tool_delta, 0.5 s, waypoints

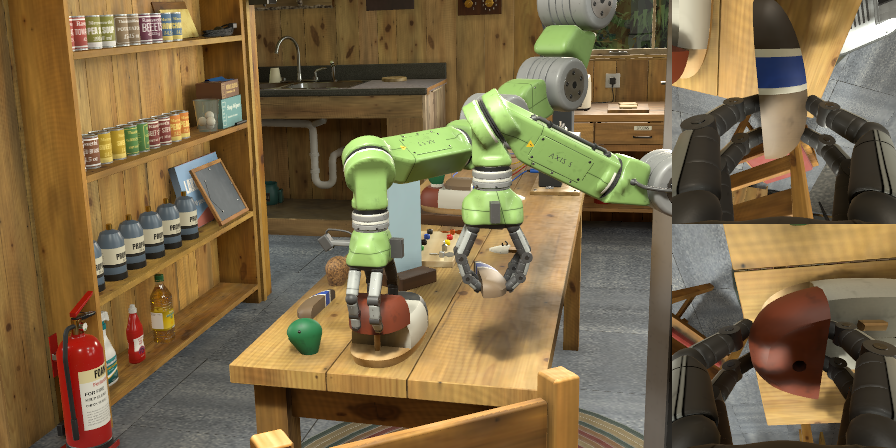R 42 495 1406, 0 100 0, 34 0 94, 54, tips 19 -35 146, 18 35 146, -18 35 146, -18 -35 146. L 228 425 1352, 0 100 0, 100 0 -7, 35, tips 19 26 146, 18 -25 146, -18 -24 145, -18 25 146. Base. Camera 1375, -1 23 97, 100 4 0

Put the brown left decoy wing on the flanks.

R500501504500500500485t499531489i500456483m500456483r500543483 L500499500500500500485t500479492i501529489m501527490r501474491 B500500500
